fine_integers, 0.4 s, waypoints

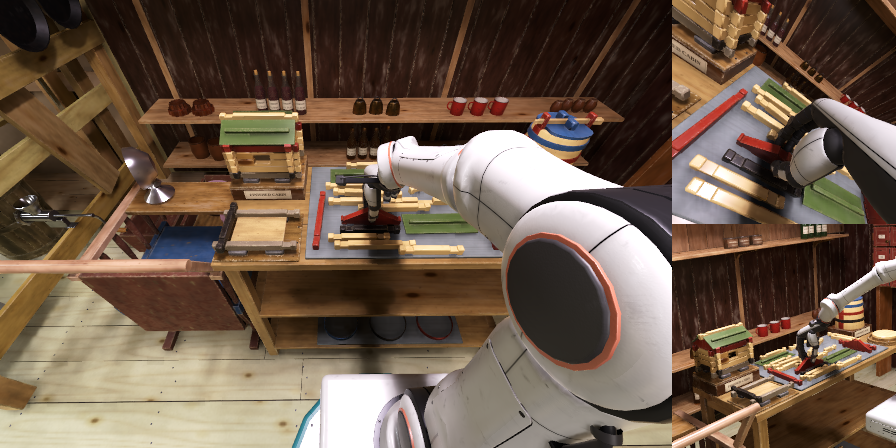R 586 48 65, 0 0 -100, 100 -3 0, 25, tips 21 44 177, 34 90 179, 9 90 178, -14 57 94, -30 56 84. Base. Camera 20 156 634, 67 -1 -74, -1 -100 0
58616,4831,6492,-22477,-21906,56,2493,2135,4358,17664,3367,8964,17852,867,8997,17826,-1398,5730,9375,-3025,5558,8450,0,0,0

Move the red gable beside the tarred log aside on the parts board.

58675,4774,6528,-22483,-21914,42,1308,2135,4858,17664,3367,8264,17852,867,8397,17826,-1401,5731,9365,-2975,5547,8446,-6,22,3
